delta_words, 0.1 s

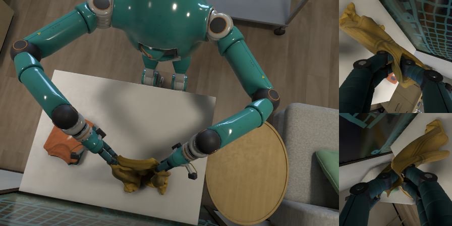R -197 857 11, 50 68 -55, -46 74 49, 0, tips 0 -2 143, 12 5 148, -12 1 147. L -39 875 -13, -63 70 -34, -62 -71 -33, 0, tips 0 7 145, 12 -2 147, -12 -1 146. Base. Camera 1179, -1 98 21, 100 1 0

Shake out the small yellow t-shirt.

R right 4 down 21 away 27 tipaway 2 tipleft 1 open 1t500526483i500471482m500474484 L right 5 down 20 away 27 tipaway 1 cw 1 tipright 1t500470480i500526485m500524485 B500500500
